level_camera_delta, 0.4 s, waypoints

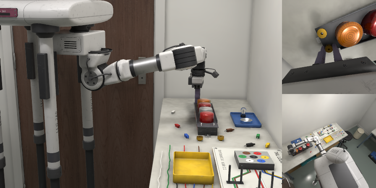R 271 477 1814, 0 100 -1, -23 -1 -97, 23. Base. Camera 1389, 0 24 97, 100 0 0

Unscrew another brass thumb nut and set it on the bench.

R499500501500386500477 B500500500
